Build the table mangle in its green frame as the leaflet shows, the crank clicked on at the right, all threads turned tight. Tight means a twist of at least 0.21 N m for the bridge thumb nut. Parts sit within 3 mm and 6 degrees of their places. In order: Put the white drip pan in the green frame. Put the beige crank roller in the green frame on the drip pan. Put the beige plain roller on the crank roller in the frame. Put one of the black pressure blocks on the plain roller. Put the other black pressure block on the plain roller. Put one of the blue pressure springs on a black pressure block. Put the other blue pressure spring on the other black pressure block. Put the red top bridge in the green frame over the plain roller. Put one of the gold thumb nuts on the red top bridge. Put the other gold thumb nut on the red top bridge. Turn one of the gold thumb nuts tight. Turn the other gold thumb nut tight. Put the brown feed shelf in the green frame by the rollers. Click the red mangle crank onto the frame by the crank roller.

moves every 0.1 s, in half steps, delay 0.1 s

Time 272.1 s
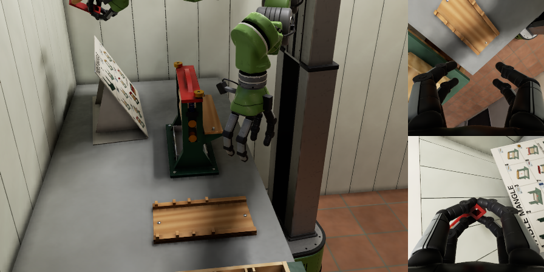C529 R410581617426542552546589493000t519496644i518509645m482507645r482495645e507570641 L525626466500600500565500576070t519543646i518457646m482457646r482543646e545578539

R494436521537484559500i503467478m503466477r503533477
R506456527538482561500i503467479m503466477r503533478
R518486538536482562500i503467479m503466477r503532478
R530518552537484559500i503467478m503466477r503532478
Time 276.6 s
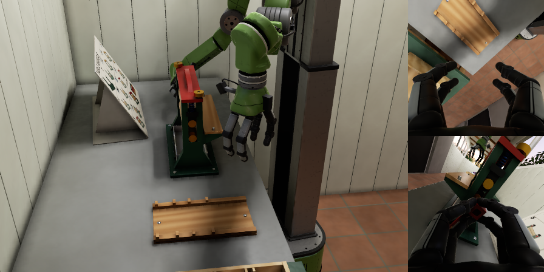C529 R481662618511500401418444491000t519496644i518509645m482507645r482495645e528608671 L524626466500600500565500576070t519543646i518457646m482457646r482543646e545578539

R503498493i504467478m504466476r504532478
R502498492500502500500i504467478m504466476r504532478
R503498491i504467478m504466476r504532478
R505500489i504467478m504466476r504532478
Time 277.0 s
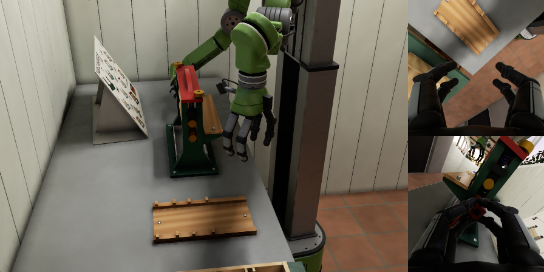C529 R481662616511500401417444491000t519496644i518509645m482507645r482495645e529608671 L524626466500600500565500576070t519543646i518457646m482457646r482543646e545578539

R505500489t496521487i504467478m504466476r504532478
R505500489i504467478m504466476r504532478
R505500489i504467478m504466476r504532478
R504500488i504467478m504466476r504532479
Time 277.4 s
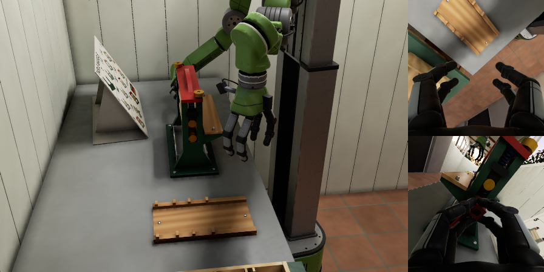C529 R482662614510500401417444492000t519496644i518509645m482507645r482495645e530608671 L525626466500600500565500576070t519543646i518457646m482457646r482543646e545578539

R505500489i504467478m504466476r504532479
R503500491i504467478m504466476r504532479
R504500492i504467478m504466476r504532479
Ri504467478m504466476r504532479
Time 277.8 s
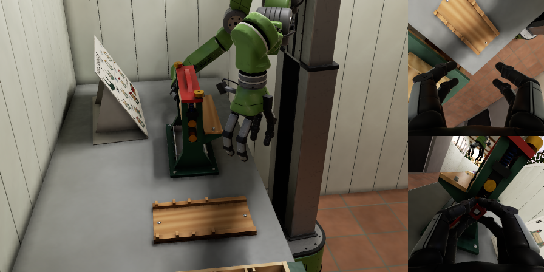C529 R482662611510500401417444492000t519495645i518509645m482507645r482495645e530608670 L525626466500600500565500576070t519543646i518457646m482457646r482543646e545578539

Ri504467478m504466476r504532479
Ri504467478m504466476r504532479
Ri504467478m504466476r504532479
R502500496i504467478m504466476r504532479
R503500491i504467478m504466476r504532479
R504500488i504467478m504466476r504532479
